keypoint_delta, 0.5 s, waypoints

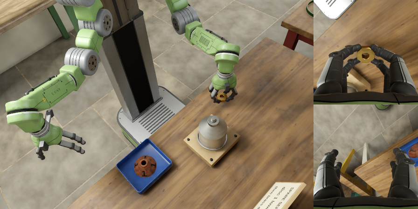R -454 785 387, 0 100 0, 100 0 9, 126, tips 18 -74 147, 18 74 147, -18 74 147, -18 -74 147. L 160 901 648, 0 100 0, 99 0 10, 19, tips 19 17 146, 18 -18 146, -18 -19 146, -18 19 146. Base. Camera 943, -11 81 57, 99 14 0

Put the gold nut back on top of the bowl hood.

R500500500t500500500i500500500m500500500r500500500 L476402433481500511521500489t499480491i500530485m500531485r500470485 B500500500
